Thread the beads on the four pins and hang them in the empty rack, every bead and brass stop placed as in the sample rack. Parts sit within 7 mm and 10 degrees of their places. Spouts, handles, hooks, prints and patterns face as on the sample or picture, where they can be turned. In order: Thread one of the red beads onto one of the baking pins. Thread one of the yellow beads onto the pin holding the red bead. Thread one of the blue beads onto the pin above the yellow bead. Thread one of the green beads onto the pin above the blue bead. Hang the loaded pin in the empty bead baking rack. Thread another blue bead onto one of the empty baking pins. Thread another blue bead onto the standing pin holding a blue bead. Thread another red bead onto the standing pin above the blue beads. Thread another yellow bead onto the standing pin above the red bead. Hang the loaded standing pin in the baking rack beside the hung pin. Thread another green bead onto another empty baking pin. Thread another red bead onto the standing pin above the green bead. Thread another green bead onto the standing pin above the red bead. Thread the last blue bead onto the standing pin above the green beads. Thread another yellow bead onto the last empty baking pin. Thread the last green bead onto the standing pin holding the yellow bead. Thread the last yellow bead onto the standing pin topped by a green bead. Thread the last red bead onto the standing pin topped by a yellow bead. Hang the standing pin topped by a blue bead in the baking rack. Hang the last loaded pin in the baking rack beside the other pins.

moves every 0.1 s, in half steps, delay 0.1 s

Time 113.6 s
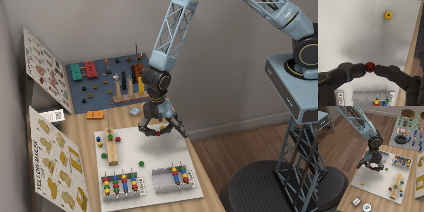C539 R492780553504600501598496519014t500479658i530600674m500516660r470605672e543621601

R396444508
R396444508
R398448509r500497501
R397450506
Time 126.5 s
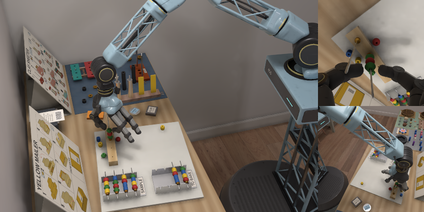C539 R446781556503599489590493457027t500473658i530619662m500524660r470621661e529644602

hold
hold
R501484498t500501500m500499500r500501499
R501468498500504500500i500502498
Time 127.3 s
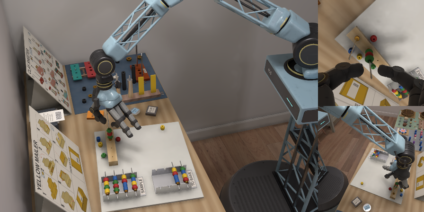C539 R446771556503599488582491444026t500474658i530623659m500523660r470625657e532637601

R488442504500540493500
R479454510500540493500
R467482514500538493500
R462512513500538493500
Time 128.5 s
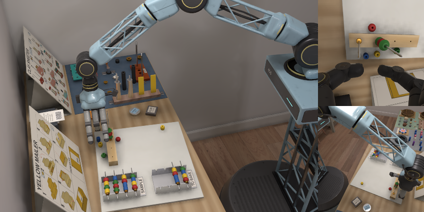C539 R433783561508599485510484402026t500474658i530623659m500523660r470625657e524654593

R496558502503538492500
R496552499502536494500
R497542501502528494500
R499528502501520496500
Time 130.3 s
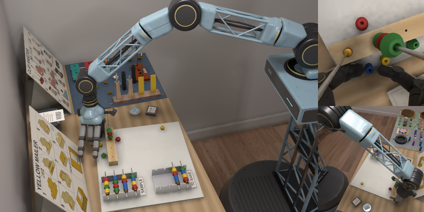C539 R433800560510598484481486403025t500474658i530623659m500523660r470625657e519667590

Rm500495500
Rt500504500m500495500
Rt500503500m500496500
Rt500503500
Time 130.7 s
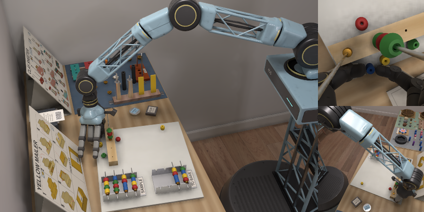C539 R433800560510598484481486403015t500479658i530622659m500517661r470625657e519667590

Rt500500499m500498498
Rt500501498i500499500m500495497r500495504
Rt500502498i500495504m500494497r500493506
Rt500503498i500492506r500492506
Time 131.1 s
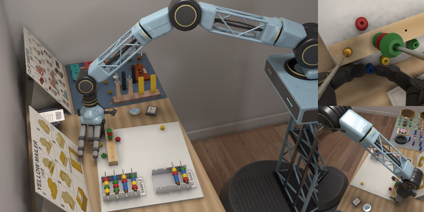C539 R433800560510598484481486403013t500479658i530619662m500515660r470622659e519667590

R500494500i500494505m500495498r500492506
R500482500i500496503r500492506
R500460500t500503499i500498501r500492505
R500438500r500492505
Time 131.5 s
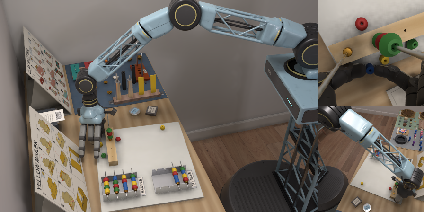C539 R433798560510598484481486403012t500479657i530610669m500515660r470612666e520664590

R500414500r500492505
R503396499i500496502m500494498r500492505
R506382499500504500500t500504499i500495503r500492505
R515380496500508500500i500494503r500492504
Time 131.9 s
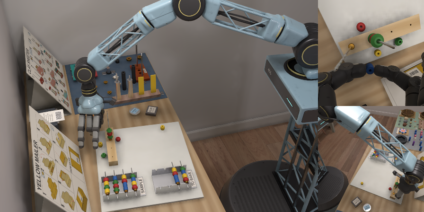C539 R433780560509598484481486403012t500479657i530606671m500515660r470602673e525651591

R529390488500512500500i500495503
R548404482501516498500
R554436481499516497500i500496502r500498501
R545476482498514499500i500498501
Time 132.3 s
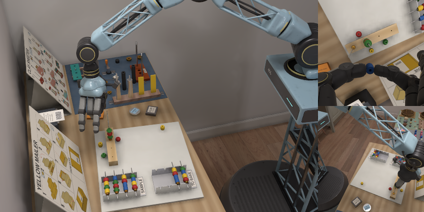C539 R440759557508598484472486405012t500480658i530601674m500515660r470596676e534633590

R528504490
R513508494i500499500
R504502498501500498500
R500500500
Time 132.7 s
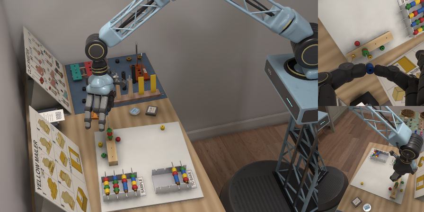C539 R445758555507598483467486407012t500480658i530598675m500515660r470595676e536630590

R499500502i500497501
hold
hold
hold
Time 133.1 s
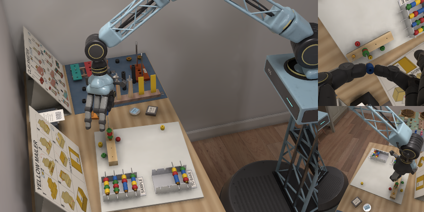C539 R445758556507598483467486407012t500480658i530595676m500515660r470595676e536630590

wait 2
R504506501500504500500
R506514499500508500500
R507520500500510500500
R504522501500510500500
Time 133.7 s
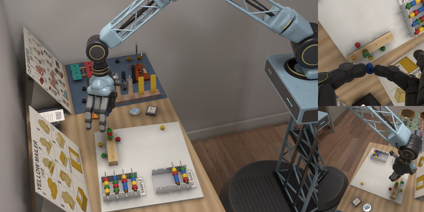C539 R446761555507598483463486408012t500480658i530595676m500515660r470595676e536630589

R504522501
R503522499
R501522498
R500526500
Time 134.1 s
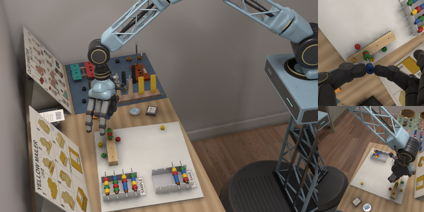C539 R446765556506598483460487409012t500480658i530595676m500515660r470595676e534632589

R500538500
R500552500
R500552500
R500542500t500502499m500496498
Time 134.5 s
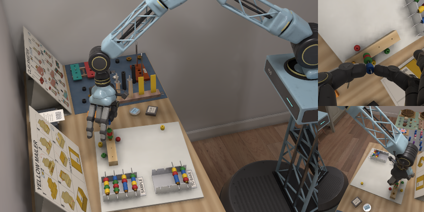C539 R446774556507598483460487409012t500480658i530595676m500515660r470595676e531637589

R500522500t500501499m500498499
Rt500499500m500501500
hold
Rt500499500m500501500
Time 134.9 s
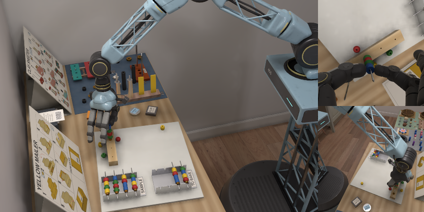C539 R446777556506598483461487409014t500479658i530595676m500516661r470595676e530638589

Rt500499500m500501500
Rt500496500m500503500
Rt500493500i500510495m500508499r500510495
Rt500494500i500517491r500517491
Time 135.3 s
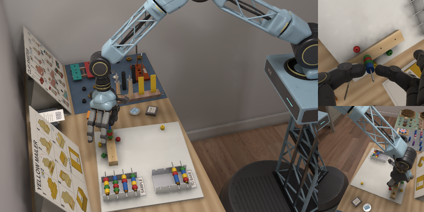C539 R446777556506598483461486409018t500477658i530595676m500518661r470595676e531638589

Rt500497500i500517490m500505500r500520488
Ri500516489r500516489
Rt500501500i500513490r500512491
Ri500510492r500509493
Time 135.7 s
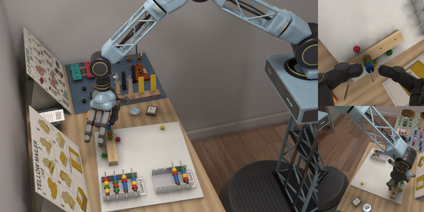C539 R446777556506598483461486409029t500472658i530616664m500524660r470617663e531638589

Ri500506495
Rr500502498
Rr500502498
hold
Rr500503497
R500492500
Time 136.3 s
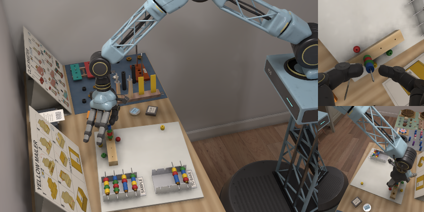C539 R446777556506598483461486409028t500473658i530624657m500524660r470622659e531638589

R500476500
R500452500r500504496
R500426500500496500500
R498408499501488498500
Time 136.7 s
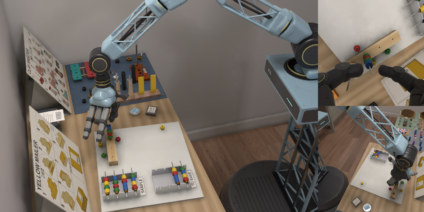C539 R446769555506598483461486409028t500473658i530624657m500524660r470622659e533634589

R494398498501476496500
R486414496502472494500
R474442495502476494500
R469486492502478494500
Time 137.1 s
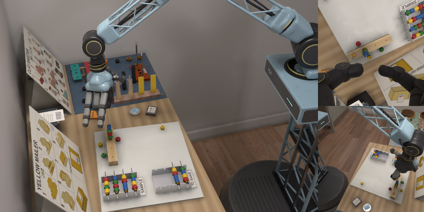C539 R444752555512598485477488404028t500473658i530624657m500524660r470622659e535630589

R468530493502478494500
R473570494502474494500
R477596494500468493500
R483610493498464492500
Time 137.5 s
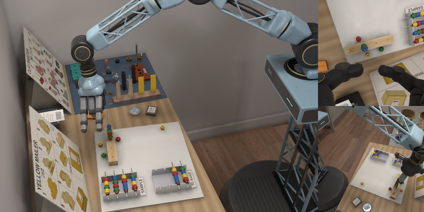C539 R439760554517598488491489401028t500473658i530624657m500524660r470622659e529640587

R487616498498462492500
R489614498498464492500
R495610497498464492500
R499594497497470493500
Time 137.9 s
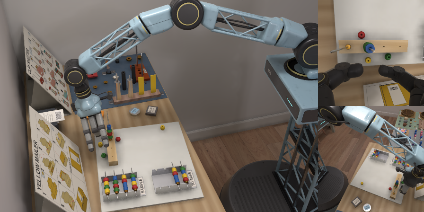C539 R436785553528596493519487403028t500473658i530624657m500524660r470622659e519669583

R500568500498478496500
R499536502498488499500
R500516500
hold
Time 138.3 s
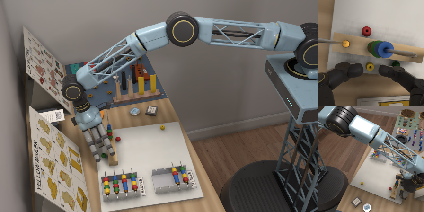C539 R436795553531595494529485406028t500473658i530624657m500524660r470622659e517679581

hold
hold
R501510498
R501520496
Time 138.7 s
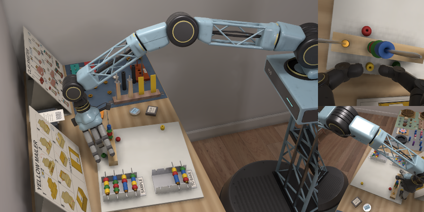C539 R436795553530595494529485405028t500473658i530624657m500524660r470622659e517679581

R502524497
R499520497
hold
hold
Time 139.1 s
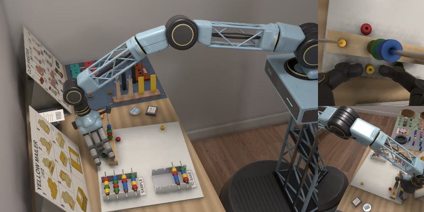C539 R436799553530595494529485405028t500473658i530624657m500524660r470622659e516682581

hold
R502500501t500503500m500496500r500503497
Rt500507500m500495500
Rt500505500m500495500
Rm500495500r500503497
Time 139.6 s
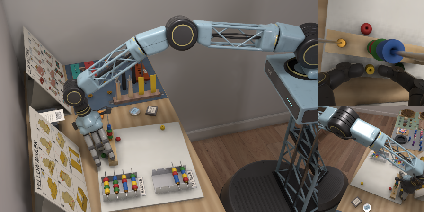C539 R436799553530595494529485405020t500477658i530624657m500521660r470622660e516682581

Rt500503500m500495500
Rm500496500
Rt500503500
Rt500500499m500497498r500503497
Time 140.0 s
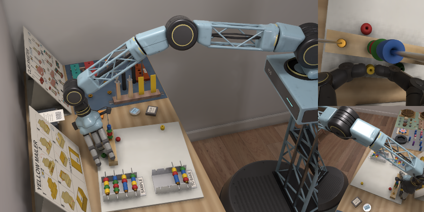C539 R436799553530595494529485405014t500480658i530624657m500517661r470621661e516682581

Rt500501498i500494505m500495497r500499500
Ri500493506m500494497r500495504
R500494500t500503498i500492506r500494505
R500482500i500492506m500495498r500495504
